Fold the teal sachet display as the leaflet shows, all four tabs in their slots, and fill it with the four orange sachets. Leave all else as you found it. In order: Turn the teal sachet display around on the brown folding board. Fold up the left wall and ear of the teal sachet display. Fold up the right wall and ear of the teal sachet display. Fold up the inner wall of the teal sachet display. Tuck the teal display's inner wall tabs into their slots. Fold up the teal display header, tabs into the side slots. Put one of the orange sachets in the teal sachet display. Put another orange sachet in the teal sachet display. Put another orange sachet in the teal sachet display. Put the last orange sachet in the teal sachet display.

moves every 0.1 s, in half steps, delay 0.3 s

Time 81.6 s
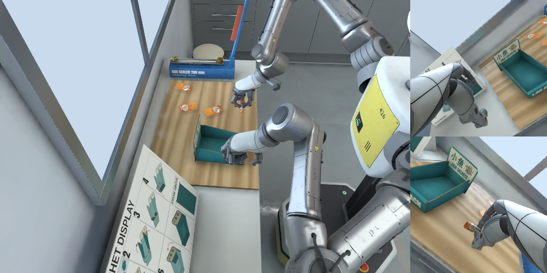C550 R531718468497600500400497499000t518541622i520560623m507547574r489544566e586610527 L520687377500600500599500484040t513488629i516411630m507453580r489457572e549663287

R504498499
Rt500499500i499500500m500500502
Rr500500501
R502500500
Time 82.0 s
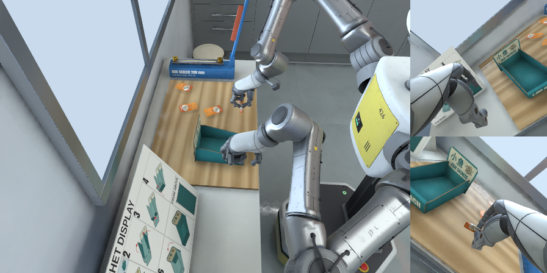C550 R530718468497600500400497499000t518541622i520560623m507547577r489544569e586610527 L520687377500600500599500484040t513488629i516411630m507453580r489457572e549663287

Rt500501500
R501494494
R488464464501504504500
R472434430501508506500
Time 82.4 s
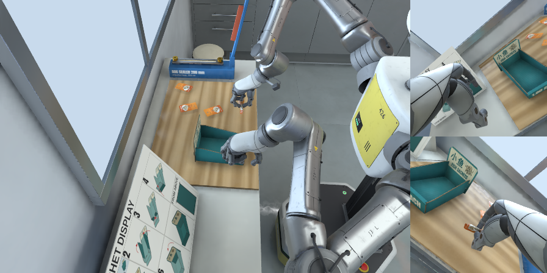C550 R531718468497600500400497499000t518540622i519561623m507546578r489543570e586610527 L520687377500600500599500484040t513488629i516411630m507453580r489457572e549663287

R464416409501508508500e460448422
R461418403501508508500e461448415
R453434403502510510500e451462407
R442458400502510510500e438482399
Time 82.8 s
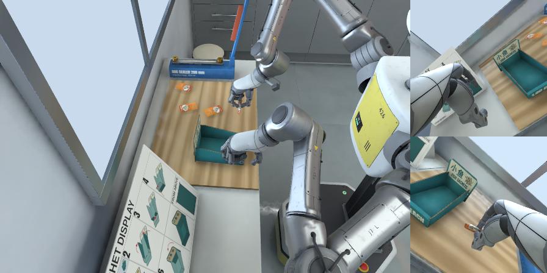C550 R527709459494600500400494503000t518541622i519561623m507546578r489543570e583606522 L520687377500600500599500484040t513488629i516411630m507453580r489457572e549663287

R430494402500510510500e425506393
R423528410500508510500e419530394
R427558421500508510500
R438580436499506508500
